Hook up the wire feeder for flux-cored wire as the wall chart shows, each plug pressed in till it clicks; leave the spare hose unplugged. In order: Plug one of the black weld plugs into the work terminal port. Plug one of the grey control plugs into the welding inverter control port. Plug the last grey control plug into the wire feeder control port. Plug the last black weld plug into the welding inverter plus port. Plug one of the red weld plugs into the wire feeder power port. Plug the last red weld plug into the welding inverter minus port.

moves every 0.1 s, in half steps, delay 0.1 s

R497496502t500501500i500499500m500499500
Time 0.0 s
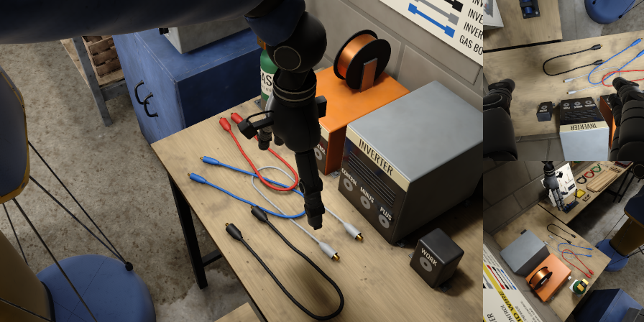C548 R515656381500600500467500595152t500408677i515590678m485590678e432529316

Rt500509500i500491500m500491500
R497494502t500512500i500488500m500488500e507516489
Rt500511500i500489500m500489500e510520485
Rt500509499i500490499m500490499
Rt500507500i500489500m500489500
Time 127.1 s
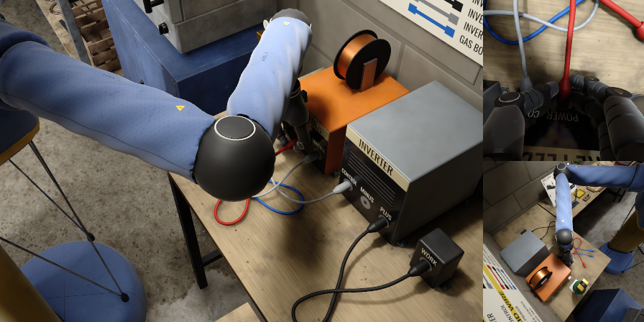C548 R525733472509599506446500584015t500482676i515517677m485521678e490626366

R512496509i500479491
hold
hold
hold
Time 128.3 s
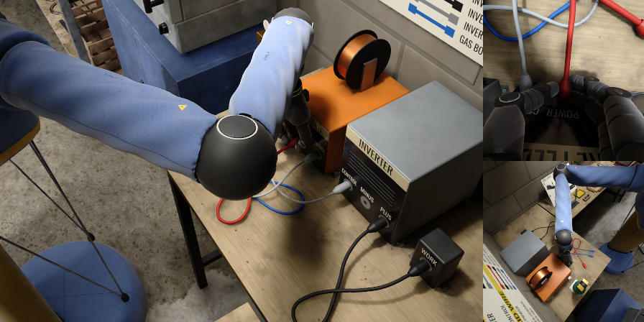C548 R526733473510599506446500584015t500482676i515518677m485520678e490626366

Rt500507497i500494498m500494498
R494496497t500499500i500501500m500501500
Rt500498500i500502500m500502500
Rt500497500i500503500m500503500
Rt500496500i500504500m500504500
Rt500493500i500506500m500506499
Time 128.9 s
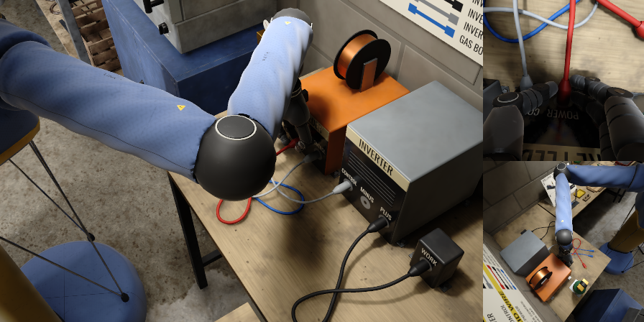C548 R525733472510599506446500584021t500479677i515520678m485523679e490626365

Rm500503499
Rm500501500
Rt500499500m500499500
hold
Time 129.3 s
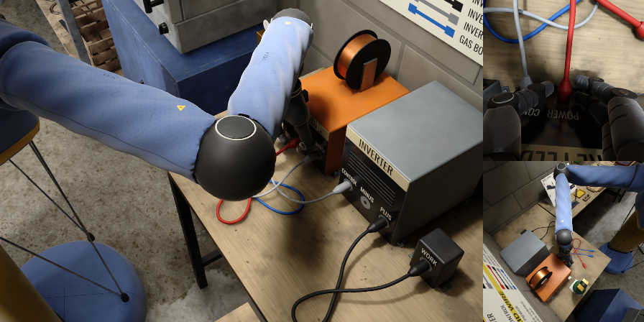C548 R525733472510599506446500584031t500472677i515525678m485527678e490626365

hold
R489480497t500498500i500503501m500502500
R476464495500496500500
R453452499500476500500t500498500
R432452510501454502500
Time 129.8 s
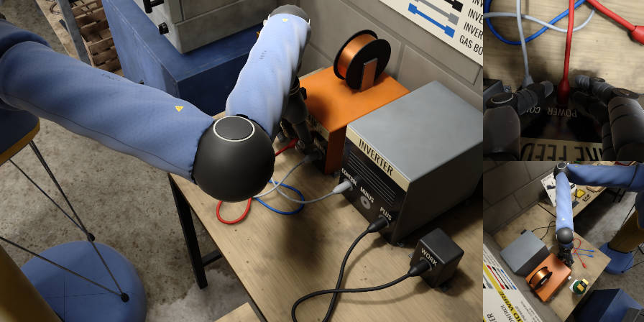C548 R522729472510599507443500582034t500471677i515527678m485528678e489624363

R416466526503436501500i500501500
R407484543504422502500
R405498551502416503500
R407504552503414505500
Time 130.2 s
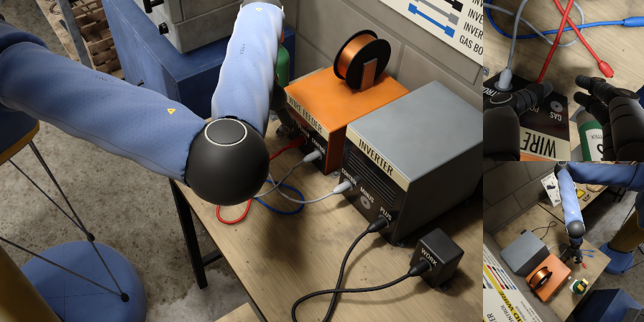C548 R504723478505599512411499545036t500470677i515528678m485528678e489625364

R417520544503418505500
R432538535503426505500
R461544520502442503500e512510521
R482538508502460503500
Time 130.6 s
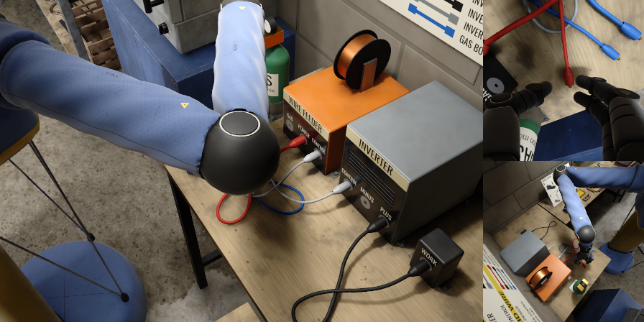C548 R489728486496599513400497494036t500470677i515529678m485528678e492628369

R494522501501480502500
hold
hold
hold
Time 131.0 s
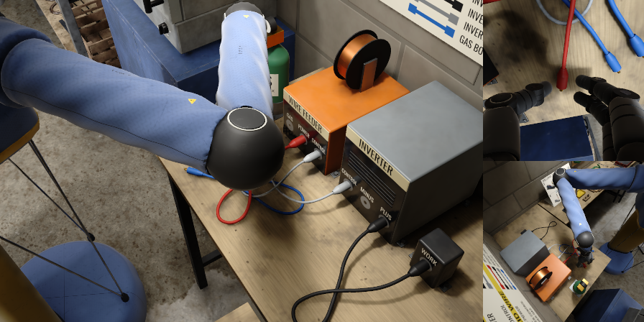C548 R487734488492599513403495475036t500470677i515529678m485528678e494629372

R496514500500502500500t500502499i500497499m500498499
R493530500500506500500t500506499i500495499m500496499
R494540501t500502500i500498500m500499500
R496540500t500505499i500496499m500496499
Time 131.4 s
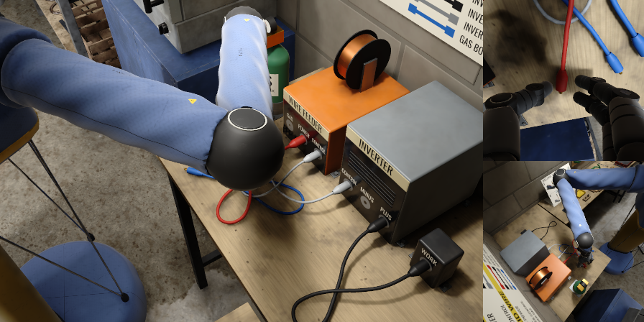C548 R487739488492599513403495478030t500473676i515526678m485526677e494630373

R496532498t500498501i500501501m500501501
R496518498502502499500i500501500
R497506499
hold
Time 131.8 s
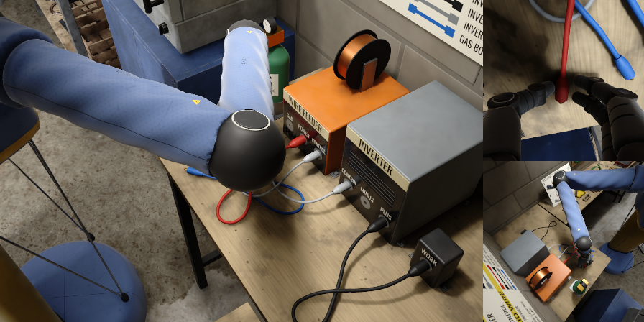C548 R487745488492599513402495478030t500473676i515525678m485526678e494631373

hold
hold
Rt500505500i500496500m500495500
Rt500506500i500495500
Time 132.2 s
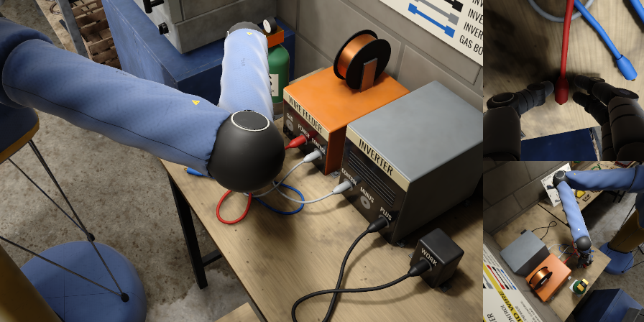C548 R487745488492599514402495479032t500472677i515526678m485527678e494631373

Rm500494500
Rt500506500i500495500m500494500
Rt500506500i500495500m500494500
Rt500501499i500495500m500499499
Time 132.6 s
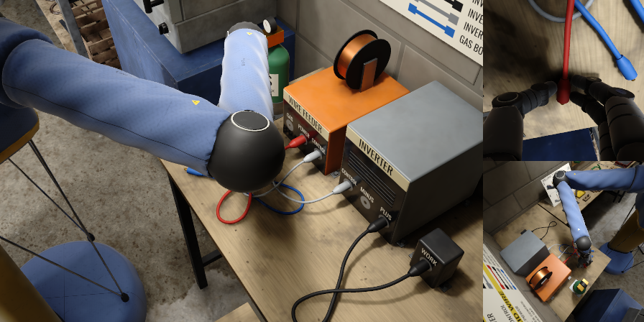C548 R487745488492599514402495479019t500479677i515520678m485521679e494631373

Ri500495500
Rt500506498i500498499m500494498
Rt500514495i500494497m500490497
Rt500519493i500491496m500486496
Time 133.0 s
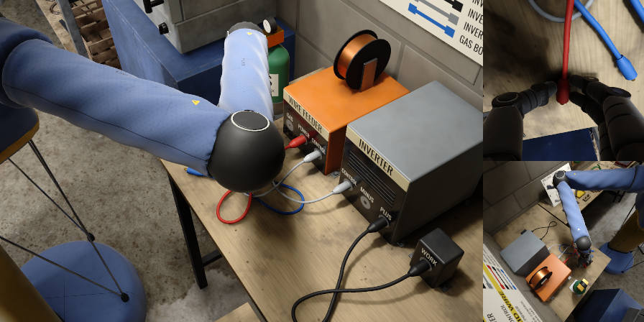C548 R487745488492599514402495479017t500480677i515518678m485520678e494631373

Ri500490496
Rt500516494i500489496
Rm500486495
Rt500516494i500488496
hold
R497496499t500517493i500488495m500485495
R497488499
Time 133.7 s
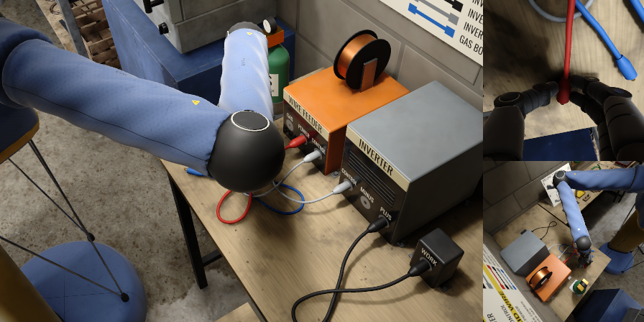C548 R487745488492599514402495479015t500481676i515518678m485520678e494631373

R496478500t500518493i500487495m500484495
R496464500500502500500
R497454499500506500500
R500434496500514500500
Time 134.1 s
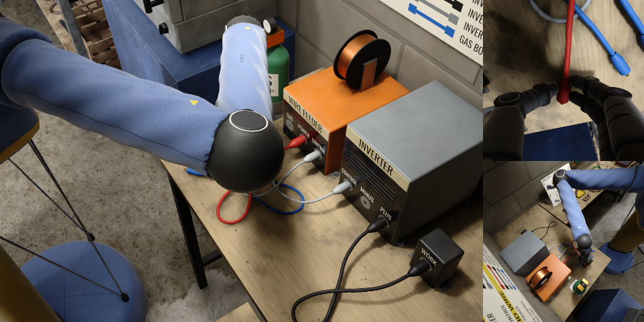C548 R487739487493599514402496481015t500481677i515518678m485520679e493630371

R506418490502524499500
R522426466502530499500
R540446442502530499500
R553470423500532500500e451470424
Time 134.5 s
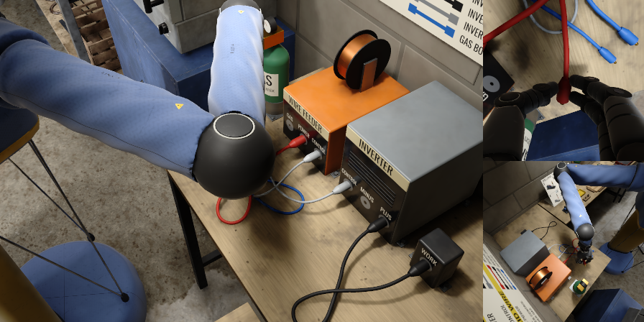C548 R491725483496599516400496498015t500481677i515518678m485520679e490625365

R557488416500532500500
R561496414502532499500e445478430
R562496415501532497500e446478432
R563496413501534497500
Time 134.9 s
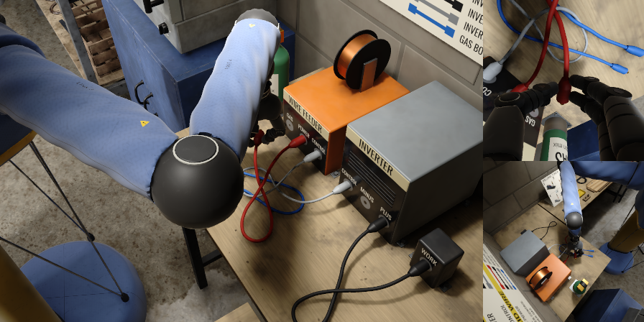C548 R505723463501598518403497524015t500481677i515518678m485520679e476618346

R560498412501534497500
R558498413500532496500
R559496415500532496500
R563496413501534497500e457486462
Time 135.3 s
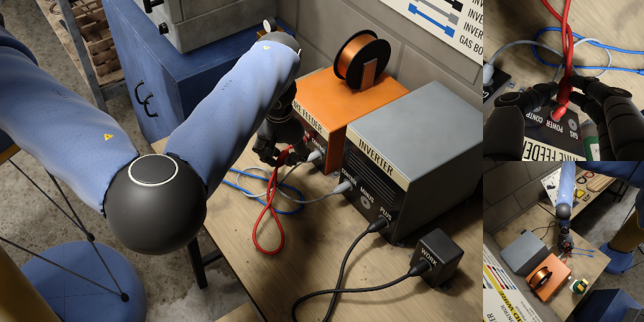C548 R517723447506598518410498544015t500481677i515518678m485520679e468614338

R561496414499532498500e467490471
R561496414498532497500e472492475
R562496415500532496500e475488480
R561502418500530496500e479494484
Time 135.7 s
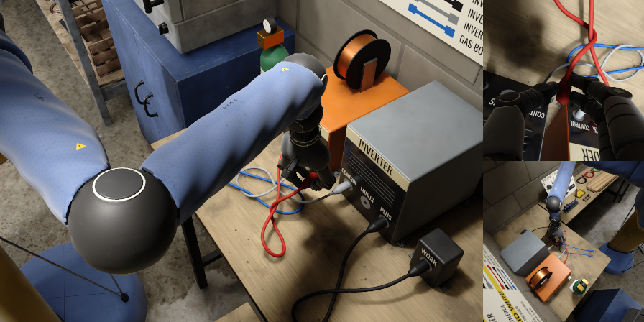C548 R533723426512598516426498567015t500481677i515519678m485519679e459610329

R561508425498530497500e492498493
R563522449498528497500e512504509
R559536477498524497500e530514524
R545538497498518497500
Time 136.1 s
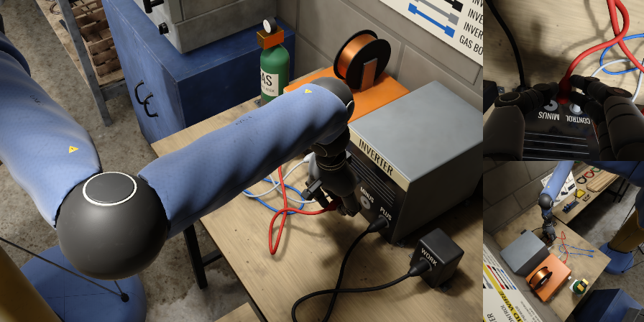C548 R547728414516598513442499581015t500481677i515519678m485519679e460611330

R528530509498512497500
R511514507
hold
hold
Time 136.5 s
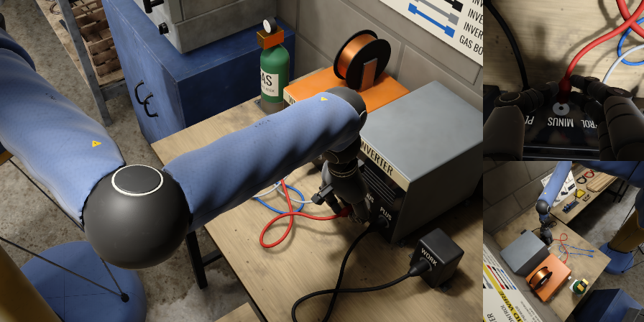C548 R551733415517598511447500585015t500481677i515519678m485519679e463612333

R505496504499494498500
R514498508501488497500
R517500509
R513498506500496500500
